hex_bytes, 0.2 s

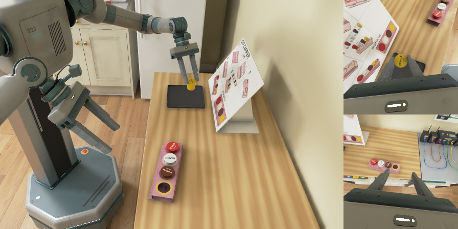R -161 540 544, 64 77 -6, -9 0 -100, 80. L 108 702 1097, 27 83 -49, -88 0 -48, 46. Base. Camera 834, 1 64 77, 100 -2 0

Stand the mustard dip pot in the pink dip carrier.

8008008008008008005FE971988902800800800A96800800800
